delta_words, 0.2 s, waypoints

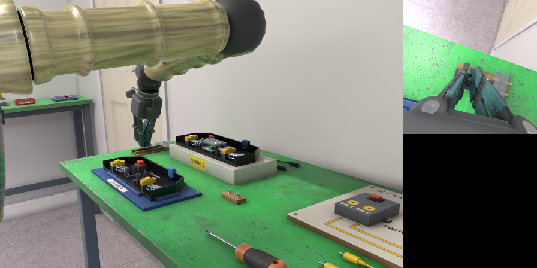R -200 298 1289, -22 92 31, 82 0 57, 11. Camera 350, -1 22 97, 100 4 0

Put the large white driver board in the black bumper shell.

R right 1 up 22 near 20 ccw 12 close 3
